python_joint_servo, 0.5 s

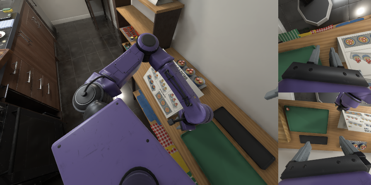R joints 152 30 50 91 -3 -112 79, 467 -159 1277, 0 0 -100, 0 100 0, 94. L joints 99 16 72 116 -64 -85 83, 338 -19 953, 0 0 -100, 64 76 0, 33. Torso joints 814. Base. Head 49 60. Camera 93 50 1513, 33 37 -87, 75 -66 0
right.servo_j([2.659, 0.524, 0.878, 1.590, -0.059, -1.953, 1.378])
right.gripper.move(0.094)
left.servo_j([1.725, 0.283, 1.250, 2.021, -1.123, -1.492, 1.445])
left.gripper.move(0.033)
torso.move(0.814)
base.move(0.000, 0.000, 0.000)
head.move(0.849, 1.050)

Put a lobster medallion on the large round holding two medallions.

right.servo_j([2.661, 0.529, 0.876, 1.591, -0.059, -1.954, 1.376])
left.servo_j([1.724, 0.277, 1.249, 2.016, -1.121, -1.491, 1.445])
base.move(0.001, 0.000, -0.102)
head.move(0.846, 1.049)
